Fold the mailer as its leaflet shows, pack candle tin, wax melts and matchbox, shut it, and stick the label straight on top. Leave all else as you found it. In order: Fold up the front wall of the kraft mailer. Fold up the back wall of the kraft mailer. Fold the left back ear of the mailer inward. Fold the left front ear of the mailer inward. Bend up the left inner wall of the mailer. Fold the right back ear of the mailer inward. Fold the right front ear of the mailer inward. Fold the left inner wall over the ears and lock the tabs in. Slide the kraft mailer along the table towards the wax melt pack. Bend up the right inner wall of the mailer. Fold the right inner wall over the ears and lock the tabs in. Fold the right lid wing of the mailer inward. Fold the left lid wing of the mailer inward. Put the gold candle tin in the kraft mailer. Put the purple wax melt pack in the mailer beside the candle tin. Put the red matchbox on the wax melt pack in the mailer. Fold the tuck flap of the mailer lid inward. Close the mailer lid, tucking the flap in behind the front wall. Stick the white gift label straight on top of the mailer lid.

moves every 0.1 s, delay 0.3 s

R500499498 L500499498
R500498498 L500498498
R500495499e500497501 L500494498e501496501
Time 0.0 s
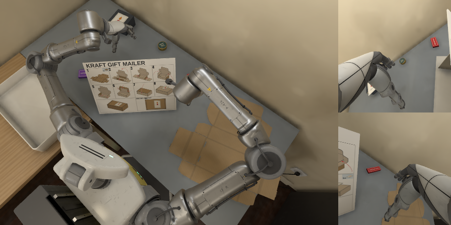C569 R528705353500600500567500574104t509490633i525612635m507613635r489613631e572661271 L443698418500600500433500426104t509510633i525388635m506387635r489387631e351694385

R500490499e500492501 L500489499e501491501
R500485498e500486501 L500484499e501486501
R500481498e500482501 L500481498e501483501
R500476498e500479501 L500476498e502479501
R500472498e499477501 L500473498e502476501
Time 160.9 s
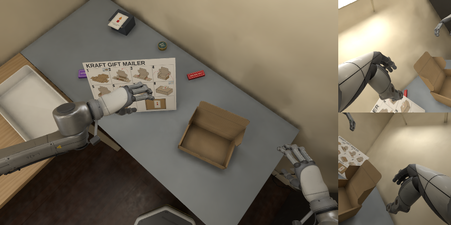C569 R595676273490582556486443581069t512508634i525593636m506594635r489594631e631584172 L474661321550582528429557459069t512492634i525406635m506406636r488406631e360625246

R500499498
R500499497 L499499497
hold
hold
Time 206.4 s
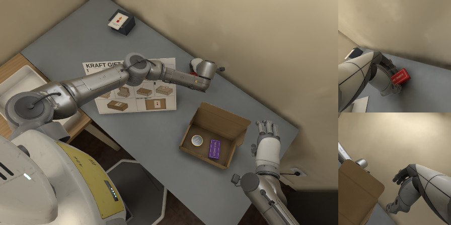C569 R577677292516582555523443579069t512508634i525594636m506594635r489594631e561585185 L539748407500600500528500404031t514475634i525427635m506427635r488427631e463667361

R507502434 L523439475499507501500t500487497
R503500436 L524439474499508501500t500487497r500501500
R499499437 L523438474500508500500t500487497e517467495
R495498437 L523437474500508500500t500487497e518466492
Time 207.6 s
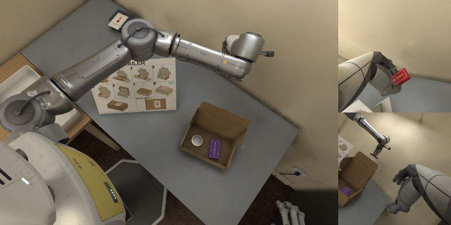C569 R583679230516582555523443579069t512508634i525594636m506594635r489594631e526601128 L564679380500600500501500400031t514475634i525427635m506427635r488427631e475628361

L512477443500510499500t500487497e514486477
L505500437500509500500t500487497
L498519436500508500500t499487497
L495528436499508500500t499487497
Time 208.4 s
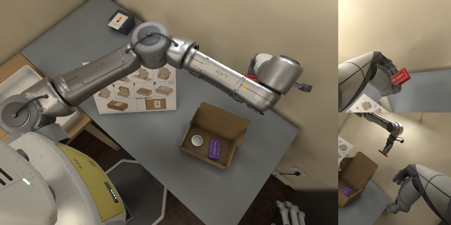C569 R583679230516582555523443579069t512508634i525594636m506594635r489594631e526601128 L576658338500600500475500403031t514475634i525427635m506427635r488427631e486618346

L490534441499508501500t499487497e512506474
L487537444499508501500t499487497e512517475
L482543453499508500500t499487497
L476547464499508500500t499487497
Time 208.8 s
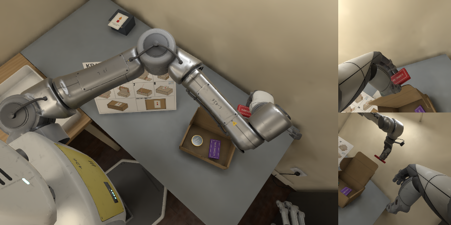C569 R583679230516582555523443579069t512508634i525594636m506594635r489594631e526601128 L575671311500600501464501407031t514475634i525427635m506427635r488427631e490615338

L471550476499508500500t499487497
L467553486500508500500t499487497
L465554492500507500500t499487497e493530511
L464554494499507500500t499487497e493529510
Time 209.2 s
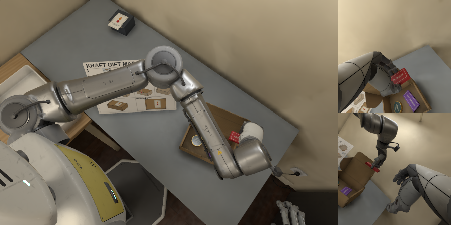C569 R583679230516582555523443579069t512508634i525594636m506594635r489594631e526601128 L570686293500600500455500411031t514475634i525427635m506427635r488427631e493624332

L471550500499506500500t499487497
L484543511500505500500t499487497e490531511
L500533521500503500500t499487497e490524511
L513523528t499487497
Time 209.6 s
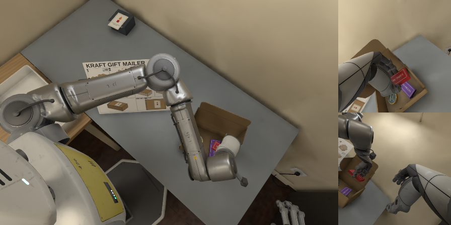C569 R583679230516582555523443579069t512508634i525594636m506594635r489594631e526600128 L555711287500600500444500417031t514475634i525427635m506427635r488427631e491636336

L515512524t499487497
L508503513t499487497
Lt499487497
L498498500t498487497
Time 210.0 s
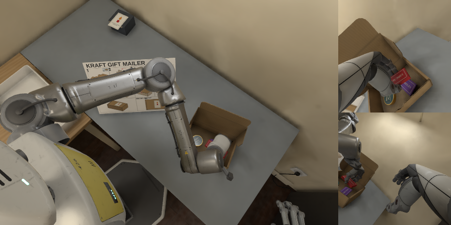C569 R583679230516582555523443579069t512508634i525594636m506594635r489594631e526601128 L554726293500600500440500420031t514475634i525427635m506427635r488427631e487646340

Lt498487497
Lt498487497
Lt498487497
R498499503 L499499501t498487497
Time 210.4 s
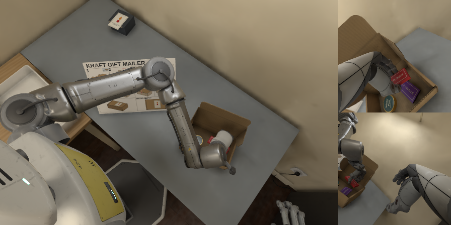C569 R583679230516582555523443579069t512508634i525594636m506594635r489594631e526601128 L556727297500600500440500420031t514475634i525427635m506427635r488427631e486646341

R497498503 L500499501t498487497
R497498502 Lt498487497
Lt498487497
Lt498487497
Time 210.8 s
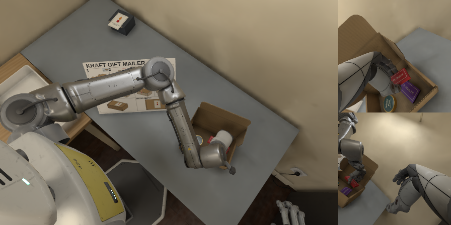C569 R583679231516582555523443579069t512508634i525594636m506594635r489594631e526601128 L556727297500600500440500420031t514475634i525427635m506427635r488427631e486646341

Lt498487497i500507499
L498505500t498487497
L497520499500501500500t498487497
L496534498t498487497e499521490
L497540499t498487497e499525487
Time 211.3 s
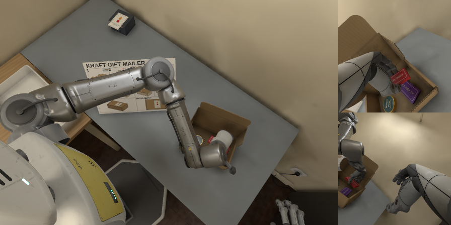C569 R583679231516582555523443579069t512508634i525594636m506594635r489594631e526601128 L556727297500600500440500420031t514475634i525427636m506427635r488427631e486646341

L498537500t498487497e498524488
L499528500t498487497e498519490
L498516501t498487497
L498506500t498487497
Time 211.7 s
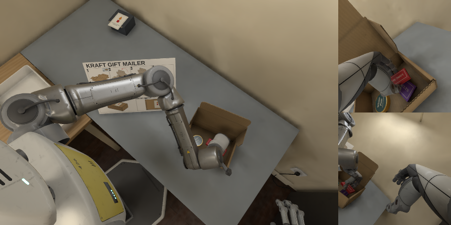C569 R583679231516582555523443579069t512508634i525594636m506594635r489594631e526601128 L556742297500600500440500420031t514475634i525427636m507427635r488427631e486654338

Lt498487497
Lt498487497r501502500
Lt498487497
Lt499492498i499504499m500502499r500501500
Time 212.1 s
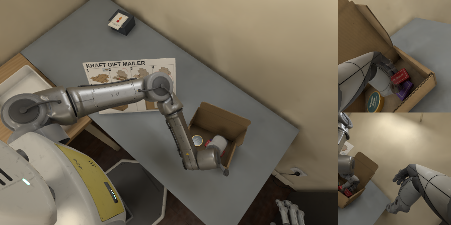C569 R583678231516582555523443579069t512508634i525594636m506594635r489594631e526601128 L556748297500600500440500420031t514475634i525427636m507427635r488427631e485659336

Lt500499500i500501500m500501500r499500500
Lt500501500i500499500m500499500r499499500
hold
Li500499500m500499500r500498500
Lt500501500i500499500m500499500
Lt499504500i500496500m500496500r500496500
Lt499506500i500493500m500494500r500493500
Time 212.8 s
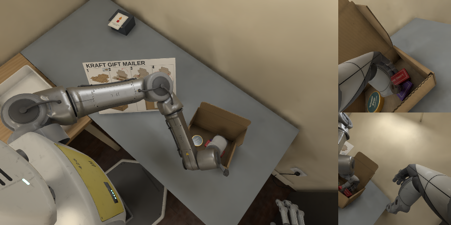C569 R583679231516582555523443579069t512508634i525594636m506594635r489594631e526601128 L556748297500600500440500420035t514477634i525426636m507426635r488426632e485659336

Lt499503500
Lt500500499m500497500
Lt500498500
Lt500499500
hold
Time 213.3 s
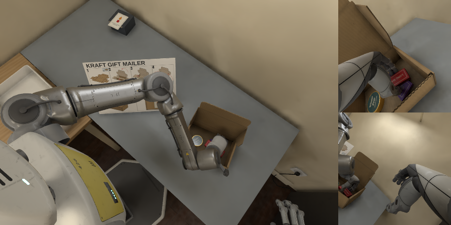C569 R583679231516582555523443579069t512508634i525594636m506594635r489594631e526601128 L556748297500600500440500420044t513481634i525421636m507421635r488420632e485659336

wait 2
L499497500
L499488500
L499472500
L497458499e504474510
L494451495e506469508
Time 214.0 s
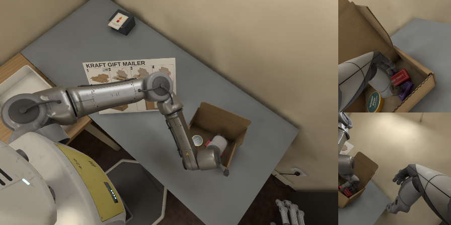C569 R583679231516582555523443579069t512508634i525594636m506594635r489594631e526601128 L556747296500600500440500420045t514480634i525419636m507419635r488418632e485659336

L488453485e506473503
L479462472e507483495
L475474468e507492490
L483488479e505497491
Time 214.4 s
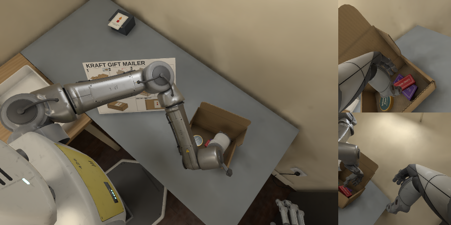C569 R583679231516582555523443579069t512508634i525594636m506594635r489594631e526601128 L555731295501600500440500420045t514480634i525419636m507419635r488418632e486650340

hold
hold
hold
R498499501 L498499500
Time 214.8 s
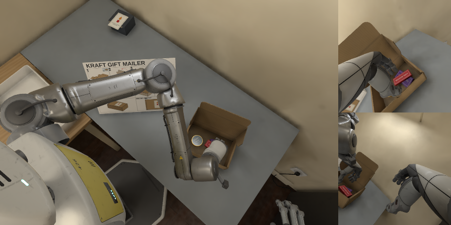C569 R583678231516582555523443579069t512508634i525594636m506594635r489594631e526601128 L548722285501600500440501420045t514480634i525418636m507419635r488418632e488645338

hold
B496495505
B489484516
B481471530
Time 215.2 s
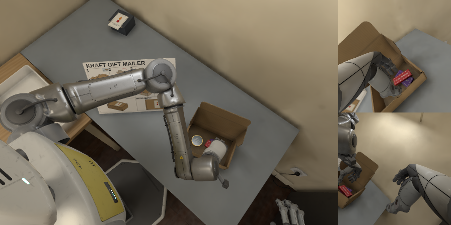C569 R583679231516582555523443579069t512508634i525594636m506594635r489594631e526600128 L548722285500600500440500420045t514480634i525418636m507419635r488418632e488645338

B474460541
B469453548
B466449552
B468450551
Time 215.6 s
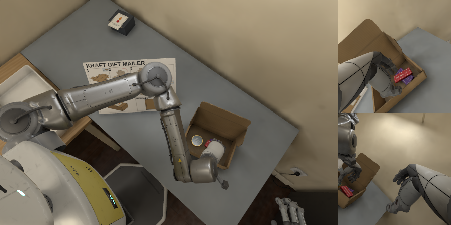C569 R583678232513582556518443580069t512508634i525594636m506594635r489594631e531600125 L545722284500600500444500417045t514480634i525418636m507419635r488418632e485645334

B471456545
B478466535
B485478523
hold
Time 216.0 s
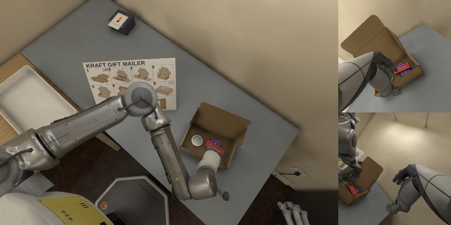C569 R586679229505582557507442581069t512508634i525594636m506594635r489594631e549600118 L541722275500600500457500410045t514480634i525418636m507419635r488418632e473645318

hold
hold
hold
hold
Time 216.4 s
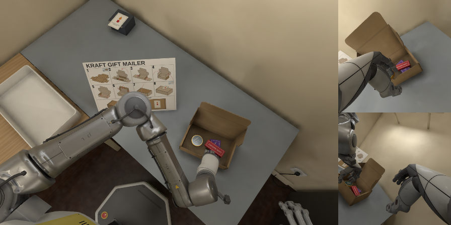C569 R587679229501582557502443582069t512508634i525594636m506594635r489594631e559600116 L539722273500600500462500408045t514480634i525418636m507419635r488418632e468645310

hold
hold
hold
hold
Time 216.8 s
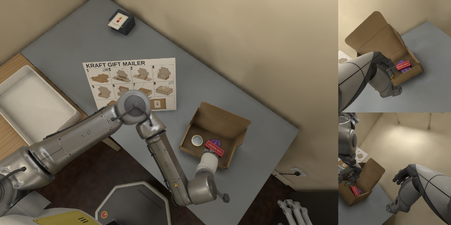C569 R587679230502582557502443582069t512508634i525594636m506594635r489594631e558600116 L539722273500600500462500408045t514480634i525418636m507419635r488418632e468645310

L498499500
L500499498500501499500
L502500494499503498500e497514499
L503501491499505497500e491528500
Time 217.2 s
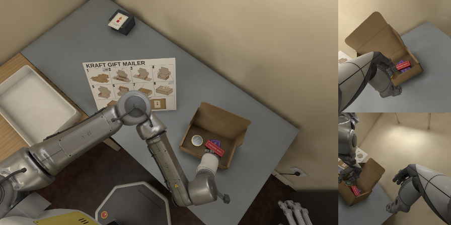C569 R587679230502582557502443582069t512508634i525594636m506594635r489594631e558600116 L539722273500600500462500408045t514480634i525418636m507419635r488418632e468645310

L504502490498507495500e486541499
R498499500 L504501492499508493500e481549497
R498499500 L503501495500507492500e476557494
L500500501501504491500e471561490
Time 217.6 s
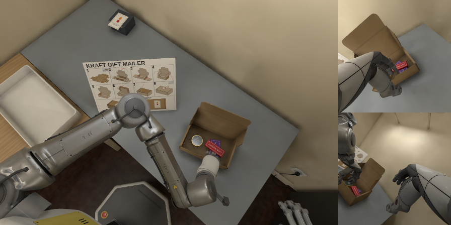C569 R587679230502582557502443582069t512508634i525594636m506594635r489594631e558601116 L540722271502600499458500409045t514480634i525418636m507419635r488418632e467650310

L495500509503501491500e467562486
L490501516505499493500e465558482
L485503521506497495500e466552480
L482504523506495496500e469544479
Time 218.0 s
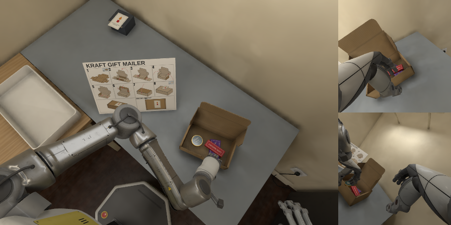C569 R587679230502582557502443582069t512508634i525594636m506594635r489594631e558601116 L543722270513599498450505413045t514480634i525418636m507419635r488418632e457672308

L481505521506494498500e473535481
L483504516505495499500e481524484
L489503510503496500500e489514490
L495501504e496506495
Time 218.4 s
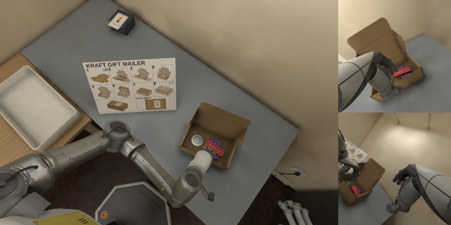C569 R587679230502582557502443582069t512508634i525594636m506594635r489594631e558600116 L538723277519598505454513412045t514480634i525418636m507419635r488418632e443693300

hold
hold
hold
L498498500
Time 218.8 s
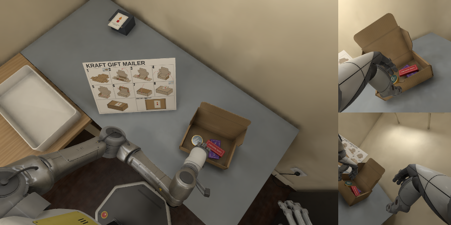C569 R587679230502582557502443582069t512508634i525594636m506594635r489594631e559600116 L533725282519598510459517411045t514480634i525418636m507419635r488418632e438700296

R512495504499501500500t501503500i500497500m500497500r500497500 L492501502504502494500t501496500i500505500m500504500r500504499
R536488511498503500500t501507500i500494500m500493500r500493500 L480506505509505483500t501495500i500506500m500505500r500506500
R554482519498505500500t502510500i500491500m500490500r500490500 L470512507512507475500t501495500e446512521
R559479524497505500500t502511500i500490500m500489500r500489500 L466514508512507472500t500495499i499504499e441509521
R554476530497506500500t502510500i500489500m500490500r500490500 L473512506509506478500t500500501i500501500
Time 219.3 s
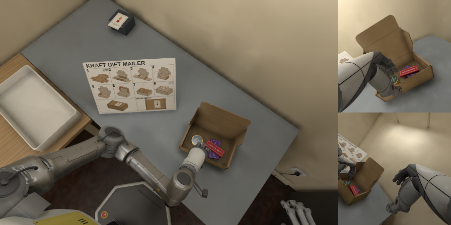C569 R591678231502582557503443582066t512509634i525592636m506592635r489593631e559600117 L532725283524596514458523412041t514478634i525421636m507421635r488420631e436700297

R544473539497506500500t500503500i500495500m500495500r500495500 L485506502505504489500t500500501
R529469549497507499500t500502500i500496500m500497500r500497500 Lt500501500i500499500
R514467556497507499500t500502500 L499500499
R499467558498506500500t500504499i500496499
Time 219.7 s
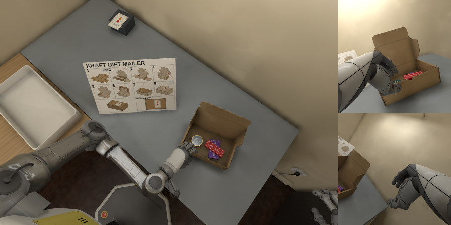C569 R614670242505585552509447584041t514522634i525579636m506579635r489579631e567601127 L522729286555580524463549421034t514474634i525425636m507424635r488424632e415704304

R491469556498505500500t500500501i500499500m500499500
R486473554497505500500t500501500i500499500
R480477555497505500500t500506499i500497499m500498499
R472482556498506500500t500501500i500501500m501500500
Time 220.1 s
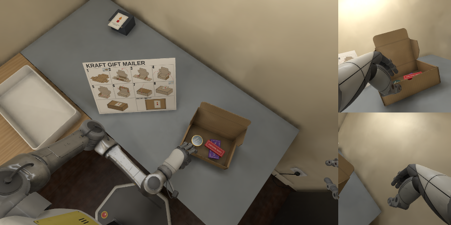C569 R619658265508587549517451585036t514524634i525576635m506577635r489578631e575601141 L522730286556579524463550422034t514475634i525425635m507424635r488424632e413704304

R461493551498506500500m500501500
R452504542498505500500m500501501
R446513533498505500500 L498499500500500499500
R444518526498505500500
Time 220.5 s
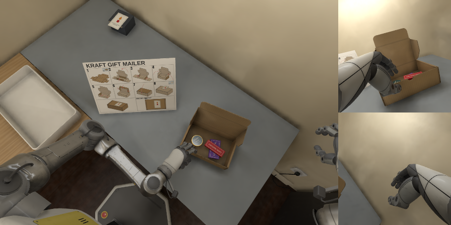C569 R610650287511589544524455586033t515526634i525575635m507576635r489578631e581607155 L522729286556579524463550422034t514475634i525425635m507424635r488424632e413704304

R444520523498504501500 L499499499
R444521523498504501500
R444522524497504501500e503523545
R443522524497504501500e500521550
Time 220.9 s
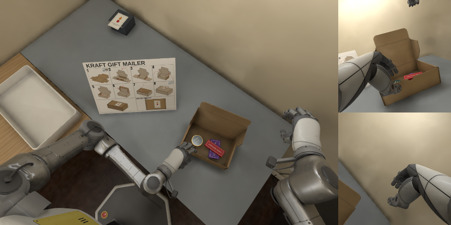C569 R589656300514591540530458585036t514525634i525577635m506577636r489578631e586617168 L522729286556579524463550422034t514475634i525425635m507424635r488424632e413704304

R443521524497504500500e496519554
R448522524497504500500
R466520527498503500500
R485518528
